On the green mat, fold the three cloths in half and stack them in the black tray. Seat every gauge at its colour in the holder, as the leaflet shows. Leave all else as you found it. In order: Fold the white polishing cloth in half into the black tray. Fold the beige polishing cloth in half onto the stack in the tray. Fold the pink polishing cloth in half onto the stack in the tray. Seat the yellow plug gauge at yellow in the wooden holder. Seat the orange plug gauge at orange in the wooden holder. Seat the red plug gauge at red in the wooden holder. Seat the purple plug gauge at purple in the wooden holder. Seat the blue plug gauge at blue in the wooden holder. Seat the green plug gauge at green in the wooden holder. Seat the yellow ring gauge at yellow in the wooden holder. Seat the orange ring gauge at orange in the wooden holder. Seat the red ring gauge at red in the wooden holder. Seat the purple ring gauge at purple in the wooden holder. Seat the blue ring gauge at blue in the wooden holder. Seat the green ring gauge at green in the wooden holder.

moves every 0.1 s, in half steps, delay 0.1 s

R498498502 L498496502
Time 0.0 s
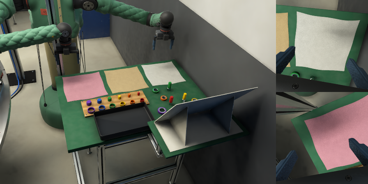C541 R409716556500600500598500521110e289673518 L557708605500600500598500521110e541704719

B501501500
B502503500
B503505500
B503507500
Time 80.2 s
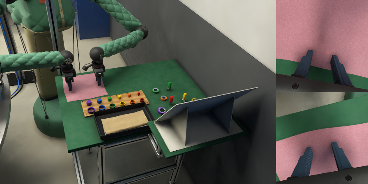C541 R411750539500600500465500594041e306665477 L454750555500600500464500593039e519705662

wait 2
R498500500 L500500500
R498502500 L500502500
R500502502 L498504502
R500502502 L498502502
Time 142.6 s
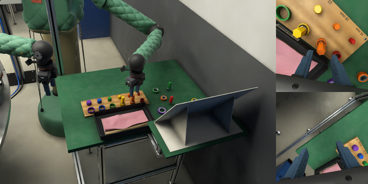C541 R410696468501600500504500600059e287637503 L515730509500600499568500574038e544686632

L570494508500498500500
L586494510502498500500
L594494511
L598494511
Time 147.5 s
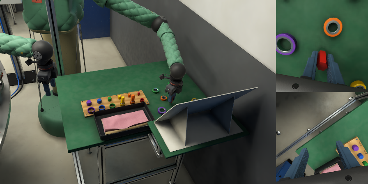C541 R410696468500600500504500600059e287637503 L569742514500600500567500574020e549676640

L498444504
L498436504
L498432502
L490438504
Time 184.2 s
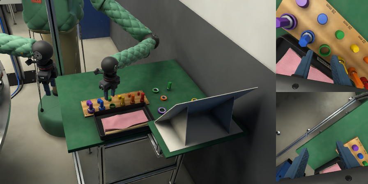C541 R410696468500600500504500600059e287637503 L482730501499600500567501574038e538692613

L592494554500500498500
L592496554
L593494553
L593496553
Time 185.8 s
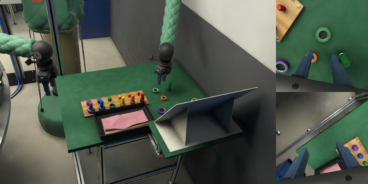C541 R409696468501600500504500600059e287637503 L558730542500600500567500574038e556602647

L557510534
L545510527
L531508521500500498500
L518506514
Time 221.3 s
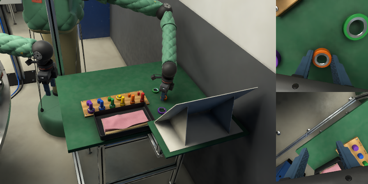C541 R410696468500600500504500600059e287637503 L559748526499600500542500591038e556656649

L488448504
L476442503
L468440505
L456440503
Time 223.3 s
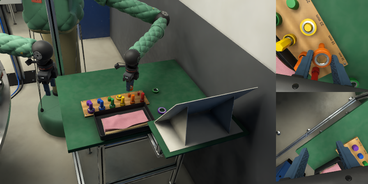C541 R410696468500600500504500600059e287637503 L505735524499600500542500591038e551671642

L498524502
L498514502
L500508502
hold
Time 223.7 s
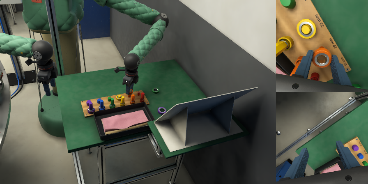C541 R410696468500600500504500600059e287637503 L505740524499600500542500591038e550673642

L498498502
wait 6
L498496502
hold
hold
hold
L498498502
L498502500
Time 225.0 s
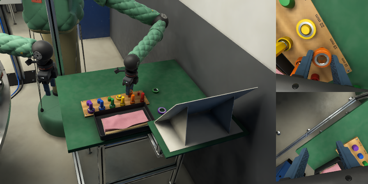C541 R410696468500600500504500600059e287637503 L505740524499600500542500591038e550674642

L498506500
L498506502
L498506502
L500504502
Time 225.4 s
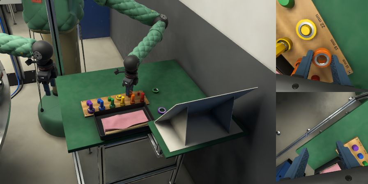C541 R410696468500600500504500600059e287637503 L505742524499600500542500591038e550675642

L500504502
L500506502
L498506502
L498506502
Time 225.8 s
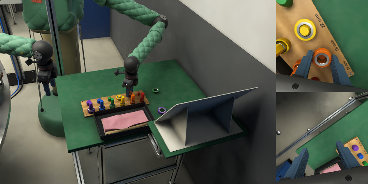C541 R410696468500600500504500600059e287637503 L505744524499600500542500591037e549676642

L498506502
L498506502
L498504502
L498504502
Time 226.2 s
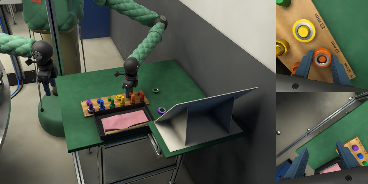C541 R410696468500600500504500600059e287637503 L505746524499600500542500591037e549677642

L498506502
L498506502
L498506502
L500506502
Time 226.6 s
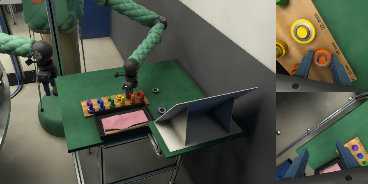C541 R410696468500600500504500600059e287637503 L505748524499600500542500591037e549678642

L498496502
hold
hold
hold
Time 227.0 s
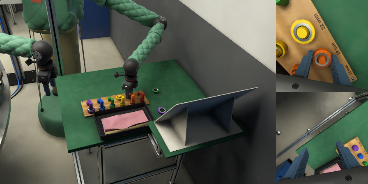C541 R410697468500600500504500600059e287637503 L505748524499600500542500591037e549678642

hold
hold
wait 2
L500496502498500498510
L500496502500500498504
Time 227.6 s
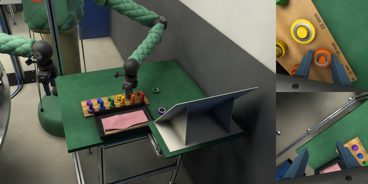C541 R410696468500600500504500600059e287637503 L505748524500600499542501591037e549678642

L498496502500500500509
L498494502
L498490502
L498478502
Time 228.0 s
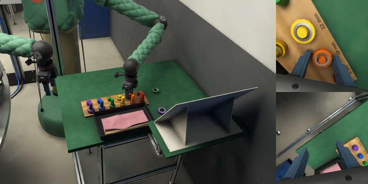C541 R410696468500600500504500600059e287637503 L505747524500600500542500591046e549678642

L498466502
L500454502
L500446502
L500442502
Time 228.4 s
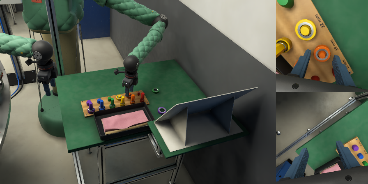C541 R410696468500600500504500600059e287637503 L505739523500600500542501591046e550674642

L498444504
L498454502
L498466502
L498480502
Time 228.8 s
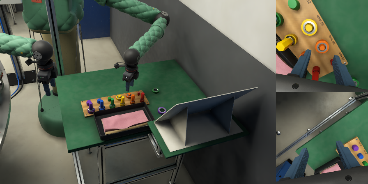C541 R409696468500600500504500600059e287637503 L505730524500600500542501591046e552669641

hold
hold
hold
L508496500
L518496498
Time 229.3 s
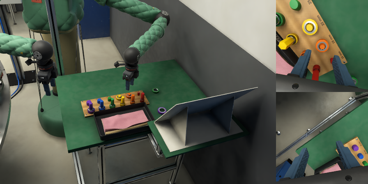C541 R410696468500600500504500600059e287637503 L505729523499600500542500591046e552669641

L534496493
L550498491500498500503
L570496486
L586496482500500498504
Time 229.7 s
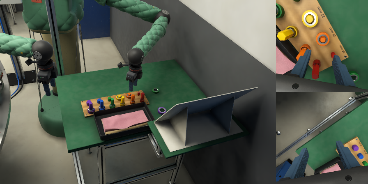C541 R410696468501600500504500600059e287637503 L515730521499600500541500591049e553666642

L593494477
L595496477
L597496477
L595498479
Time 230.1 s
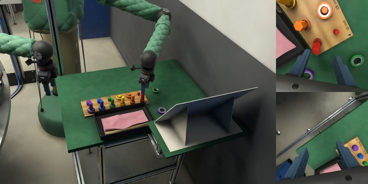C541 R410696468500600500504500600059e287637503 L532729516500600500542500591050e553664641

L595498479500500498503
L593500477500500498504
L593502477
L593504475
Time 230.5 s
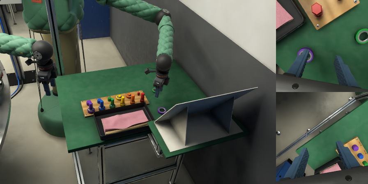C541 R410696468500600500504500600059e287637503 L552730511500600501542500591054e553667637

L593504475
L593506475
L595504475498500498503
L591504475
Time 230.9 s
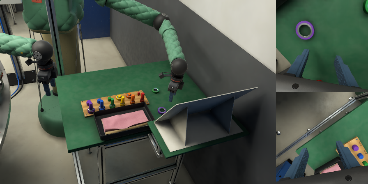C541 R410696468500600500504500600059e287637503 L575732505500600500542500591057e550671630

L589506478
L583508478
L577510480
L566514482
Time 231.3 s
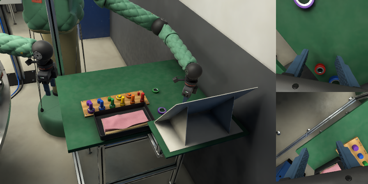C541 R410696468500600500504500600059e286637503 L591734500499600500542500591057e547675619

L554516487
L546518489
L538514493
L526512493
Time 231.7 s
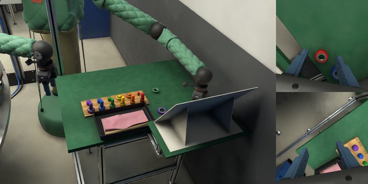C541 R410696468500600500504500600059e286637503 L603739497500600500542500591057e544677610

L518506496
L510504500
L504500502
hold
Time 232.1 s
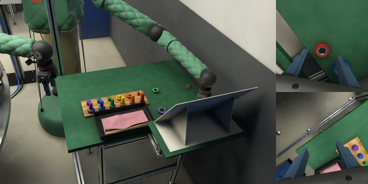C541 R409696468501600500504500600059e286637503 L606740496500600500542500591057e543677607

L498496502500498500500
hold
L498498502
L500500502
L500506502
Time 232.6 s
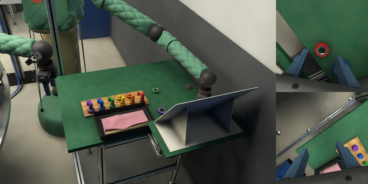C541 R409696468501600500504500600059e287637503 L606741496500600500542500591057e543677607

L500514502
L498524502
L498524502
L498526502
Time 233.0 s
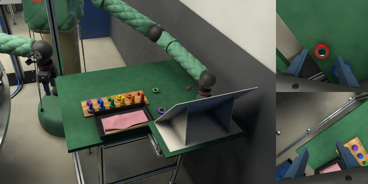C541 R410696468500600500504500600059e287637503 L606745496500600499542501591057e542679606

L498522502
L498524502502498500496
L498516502
L498514502
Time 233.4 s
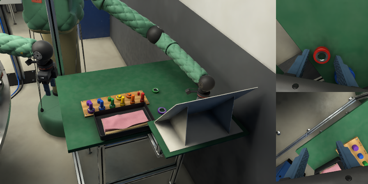C541 R410696468500600500504500600059e287637503 L606750496500600500541500591053e541681605

hold
L498500504502500500489
hold
hold
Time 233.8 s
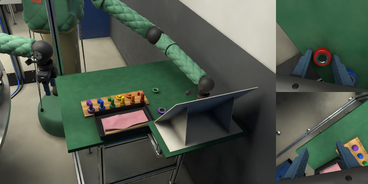C541 R410696468501600500504500600059e287637503 L606750496500600499541501591042e541681605

hold
L498498504502500500483
hold
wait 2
L496498504502500500490
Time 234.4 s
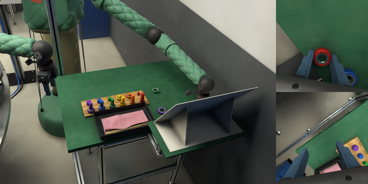C541 R410696468500600500504500600059e287637503 L606750496500600499541501591034e541681605

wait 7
L498494504
L498488504
L498478504
L496466504
L488454506
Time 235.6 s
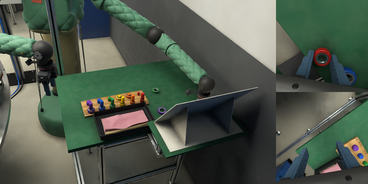C541 R410696468500600500504500600059e286637503 L606747496500600500541500591034e541680605

L480448511e506486500
L470446515
L461444519
L447444523
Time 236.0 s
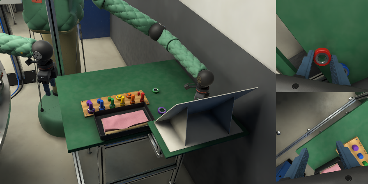C541 R410696468501600500504500600059e286637503 L601738498500600500541500591034e545676613

L437446528
L429450530
L425458532
L419470534
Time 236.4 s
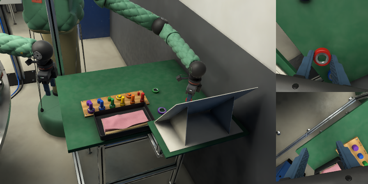C541 R410696468501600500504500600059e286637503 L587728503501600500541500591034e550671626

L413480536
L407488539
L401494541e509482534
L401496541
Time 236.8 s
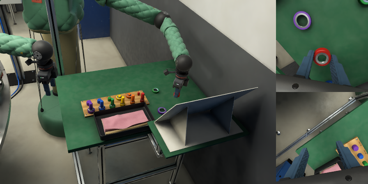C541 R410696468501600500504500600059e286637503 L569726510501600500541500591034e553665637

L401496541
L401496541
L401496541
L399496543
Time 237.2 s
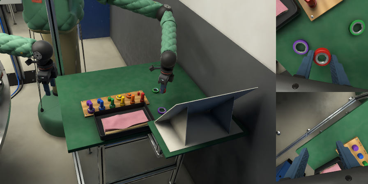C541 R410696468501600500504500600059e287637503 L549726518501600500541500591034e556656644

L403496541
L407496539
L411500538
L423506534
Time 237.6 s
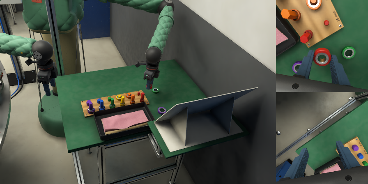C541 R409696468501600500504500600059e287637503 L530727525500600500541500591034e557649647

L439512528
L460518517
L476526513
L486534508
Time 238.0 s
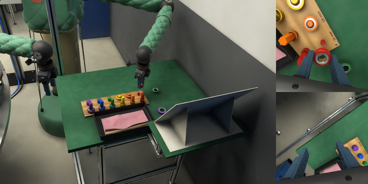C541 R410696468500600500504500600059e287637503 L521731528500600500541500591034e557651648

L494536506
L498530504
L498524504
L498516504
